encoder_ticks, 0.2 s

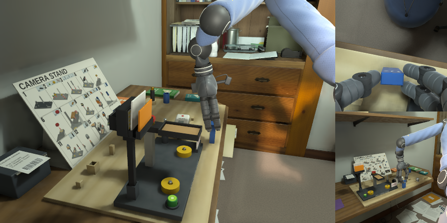R joints 23 128 -24 132 -71 40 72, 342 -568 88, -15 17 -97, 66 75 3, 32, tips 0 -27 177, 15 27 178, -15 26 178. Torso joints 413. Base. Camera 913 -4 461, -51 -77 -39, -83 56 0
2309,3502,1776,3553,1242,2503,2864,32,0,-27,177,15,27,178,-15,26,178,413,0,0,2048

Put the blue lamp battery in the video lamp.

2309,3502,1776,3553,1242,2503,2864,14,0,-25,177,15,23,178,-15,24,178,413,0,0,2048
